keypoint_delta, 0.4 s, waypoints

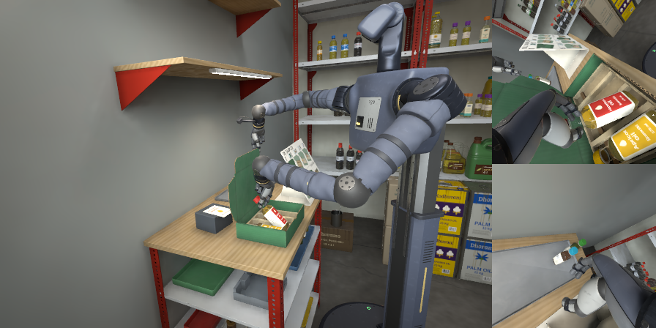R 48 287 1428, 11 99 -13, -18 15 97, 46, tips 15 17 124, 24 77 125, 6 78 125, -10 40 66, -21 39 59. L 44 422 996, -30 94 15, -43 0 -90, 17, tips 15 -29 124, 24 -62 126, 7 -61 125, -10 -41 57, -22 -41 52. Base. Camera 536, -1 25 97, 100 5 0

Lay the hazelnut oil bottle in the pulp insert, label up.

R492512597480506507493498519t500499500i500500500m500500500r500501499l500500500 L476538511530508502517509475t502480493i498513496m499508496r499498498l500500500 B500500499
